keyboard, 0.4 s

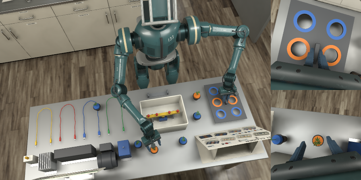R -1 1481 316, 19 92 -35, -88 0 -48, 66. L 521 1560 657, 5 93 -37, -99 0 -13, 14. Base. Camera 1617, -7 90 44, 100 8 0

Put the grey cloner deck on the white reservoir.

L> a29 r83 s10 e12 x14
